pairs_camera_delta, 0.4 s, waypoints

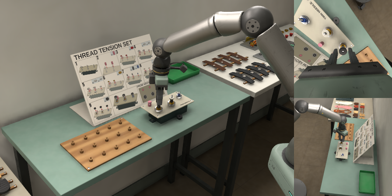R 49 5 1439, -4 86 50, 6 50 -86, 34. Base. Camera 1685, 4 -86 -50

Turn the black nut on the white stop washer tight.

position x=+0 y=+0 z=+0 rotation rx=+2.2 ry=-44.6 rz=-26.0 | base forward=+0 left=+0 turn_left=+0.0
